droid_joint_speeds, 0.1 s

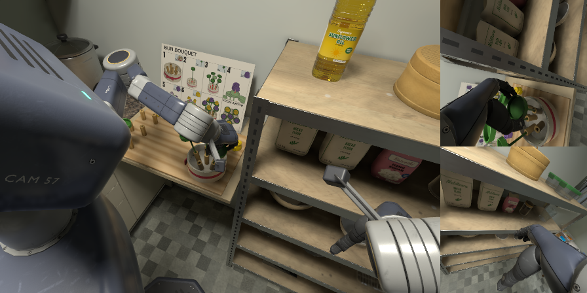R joints 71 93 -51 121 81 -95 61, 422 -241 285, 9 14 -99, 98 -18 6, 96, tips 15 -12 123, 21 106 124, 4 106 125, -13 107 122, -28 104 102. L joints 40 99 -83 124 61 -98 61, 427 163 177, 5 40 -92, -98 20 4, 50, tips 15 -15 125, 23 -80 126, 6 -79 125, -10 -42 56, -22 -42 51. Torso joints 620. Base. Camera 97 -196 699, 47 50 -72, 75 -66 3

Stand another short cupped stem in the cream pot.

[-0.01, 0.02, 0.02, -0.02, 0.02, -0.01, 0.00, 0.00, 0.000, 0.000, 0.000, 0.000, 0.000, 0.000, 0.000, 0.000, 0.000, 0.000, 0.000, 0.000, 0.000, 0.000, 0.000, 0.01, 0.08, -0.01, -0.01, 0.07, 0.05, 0.02, 0.63, 0.000, 0.000, 0.000, 0.000, 0.000, 0.000, 0.000, 0.000, 0.000, 0.000, 0.000, 0.000, 0.000, 0.000, 0.000, -0.008, 0.000, 0.000, 0.00]
